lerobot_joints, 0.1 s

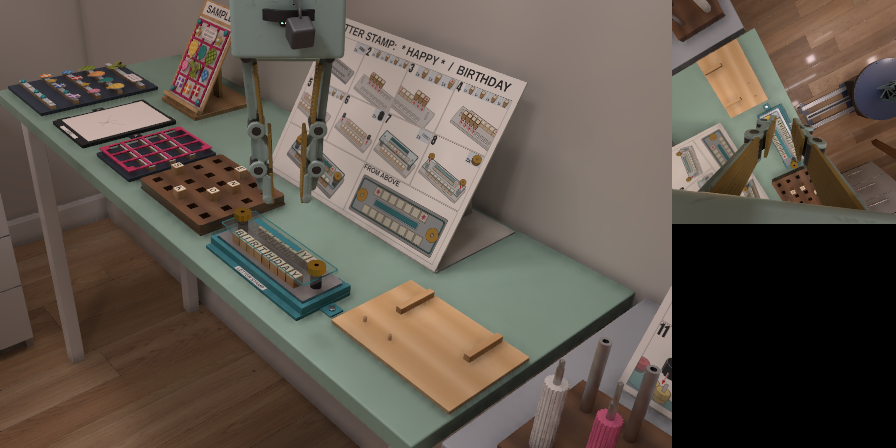R joints 24 39 100 0 40 101, 746 -320 203, 0 0 -100, -82 58 0, 32. Torso joints 146. Camera 269 -940 615, 57 64 -52, 76 -65 4
{"j1.pos": 24.1, "j2.pos": 39.1, "j3.pos": 100.5, "j4.pos": 0.1, "j5.pos": 40.3, "j6.pos": 101.0, "grip.pos": 18, "t1.pos": 146.0}

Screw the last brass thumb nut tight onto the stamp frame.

{"done": true}
